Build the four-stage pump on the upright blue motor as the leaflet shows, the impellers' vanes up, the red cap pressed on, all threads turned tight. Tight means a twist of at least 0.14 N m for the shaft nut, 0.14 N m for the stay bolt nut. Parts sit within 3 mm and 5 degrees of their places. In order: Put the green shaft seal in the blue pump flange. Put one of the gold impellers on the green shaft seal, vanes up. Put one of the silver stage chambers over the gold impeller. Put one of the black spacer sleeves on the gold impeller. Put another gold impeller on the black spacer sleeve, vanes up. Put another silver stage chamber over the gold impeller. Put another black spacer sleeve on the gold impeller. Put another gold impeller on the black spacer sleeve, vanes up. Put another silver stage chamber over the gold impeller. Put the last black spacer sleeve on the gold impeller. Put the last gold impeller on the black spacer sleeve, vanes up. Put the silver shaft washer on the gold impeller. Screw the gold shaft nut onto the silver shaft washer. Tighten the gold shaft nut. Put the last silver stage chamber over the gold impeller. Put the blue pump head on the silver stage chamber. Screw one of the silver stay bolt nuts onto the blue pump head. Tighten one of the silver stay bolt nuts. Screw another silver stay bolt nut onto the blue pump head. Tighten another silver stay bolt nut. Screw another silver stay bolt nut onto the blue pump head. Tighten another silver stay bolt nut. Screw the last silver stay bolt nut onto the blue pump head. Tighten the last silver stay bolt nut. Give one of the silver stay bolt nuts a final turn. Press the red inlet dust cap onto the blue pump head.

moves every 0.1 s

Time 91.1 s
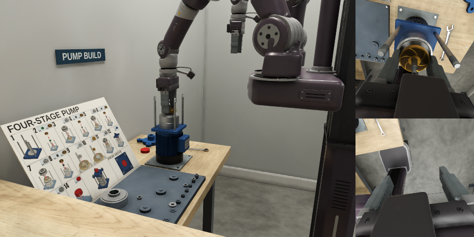C514 R568508575500600500537500593094e606413530 L492561514500600500537500593057e527453481

hold
hold
hold
L500499500500500500500
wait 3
L501499499
hold
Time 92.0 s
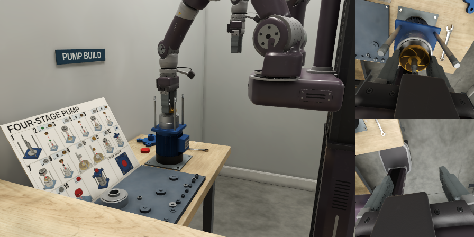C514 R568508575500600500537500593094e606413530 L492561514500600500537500593056e527453481

hold
hold
L500499499500500500510
hold
hold
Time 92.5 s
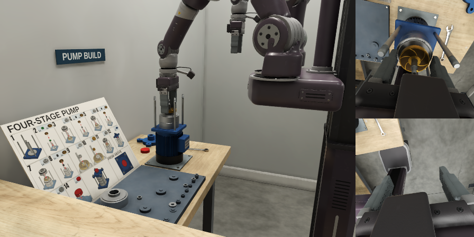C514 R568508575500600500537500593094e606413530 L492561514500600500537500593066e527453481

hold
L501498499
L501492499
L502484499
L502470498
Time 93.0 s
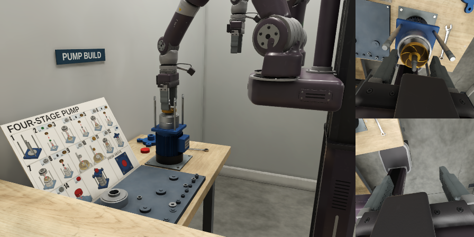C514 R568508575500600500537500593094e606413530 L493556514500600500537500593066e528451480

L500460496
L494461486
L488471474
L483485461
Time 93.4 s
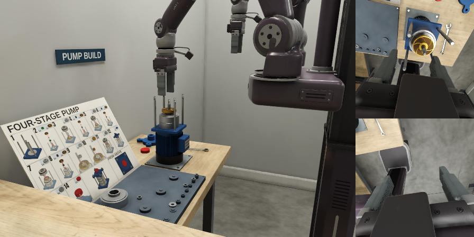C514 R568508575500600500537500593094e606413530 L489542507499600500537500593066e532442473

L480496453
L479504450
L478510451
L479517453
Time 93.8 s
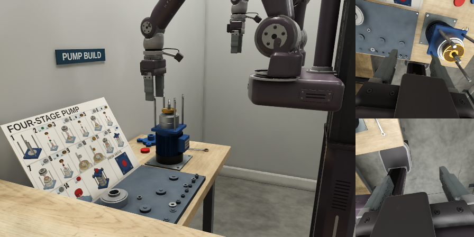C514 R568508575500600500537500593094e606413530 L480544486500600500537500593066e527441464

L481524455
L482529457
L482532458
L483533459
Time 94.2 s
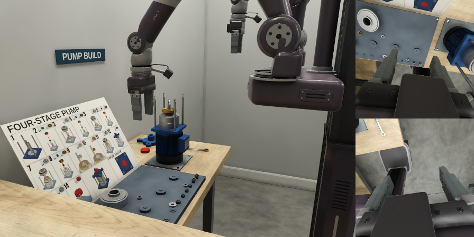C514 R568508575500600500537500593094e606413530 L472557468501600500537500593066e519448457

L483532459
L483532459
L483533460500500501500
L483533460
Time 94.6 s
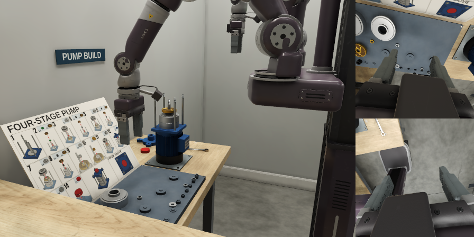C514 R568508575500600500537500593094e606413530 L465571451501600501537499593066e509458448

L483533459
L483533460
L484533461
L487532467
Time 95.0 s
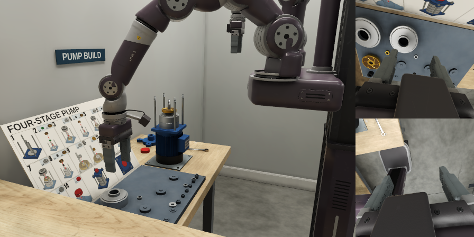C514 R568508575500600500537500593094e606413530 L458585435501600501537499593066e501472439

L491530476
L495523487
L498515494
L500507498
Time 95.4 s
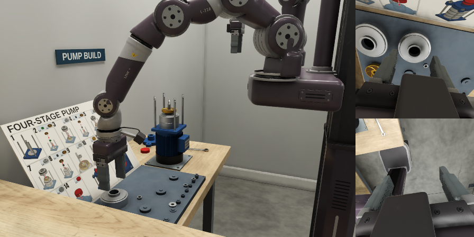C514 R568508575500600500537500593094e606413530 L456594429500600500537500593066e498482434

hold
hold
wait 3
L501499501
hold
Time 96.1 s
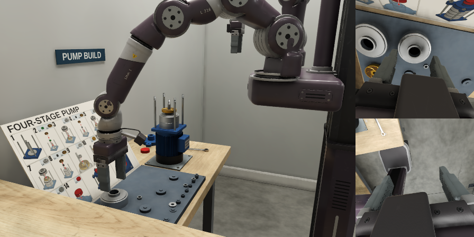C514 R568508575500600500537500593094e606413530 L456595430500600500537500593066e498483434

L501499501
hold
hold
L501500500500499500480
L501507500
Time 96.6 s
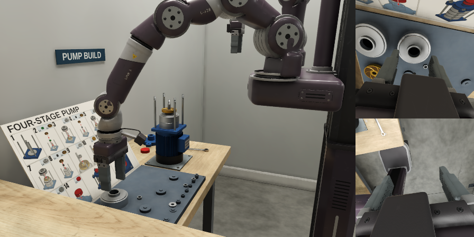C514 R568508575500600500537500593094e606413530 L456595430500600500537500593047e498483435

L500515499500500500500
L500517499
L501514499
L501507500
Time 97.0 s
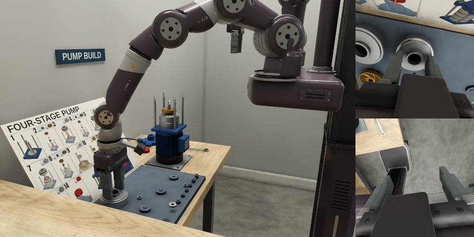C514 R567508575500600500537500593094e606413530 L456602429501600500537500593046e497489434

hold
hold
hold
L501499500500500500479
hold
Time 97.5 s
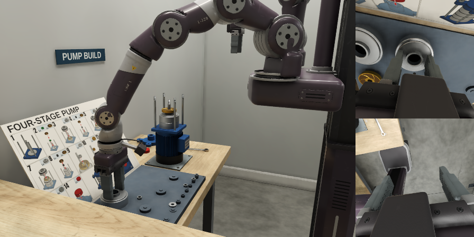C514 R568508575500600500537500593094e606413530 L456602429500600500537500593033e497490434

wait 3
L501499500500500500490
hold
hold
L500491500
L501481501
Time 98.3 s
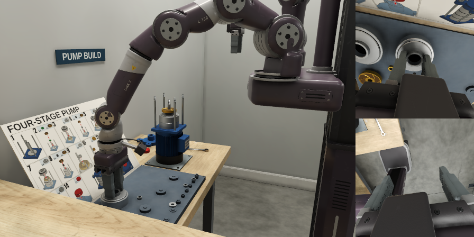C514 R568508575500600500537500593094e606413530 L456602430500600500537500593033e497489434

L504467508
L508457516
L513456526
L517460534
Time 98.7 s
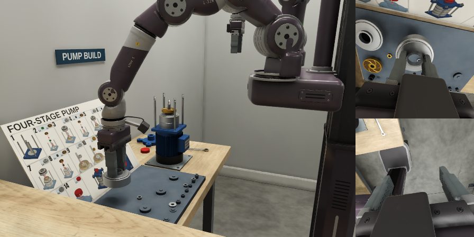C514 R568508575500600500537500593094e606413530 L458586436500600500537500593033e501473439

L518462538
L518463538
L518463538
L518463538e522472520
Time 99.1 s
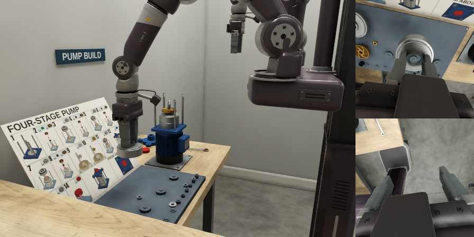C514 R568508575500600500537500593094e606413530 L465572450500600499537501593033e509458448

L518462538e524474519
L518462538
L518462539
L518463539
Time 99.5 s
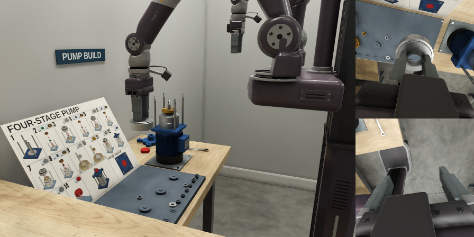C514 R568508575500600500537500593094e606413530 L473554469499600500537501593033e519447456

L518463538
L518464538
L519468541
L520473544
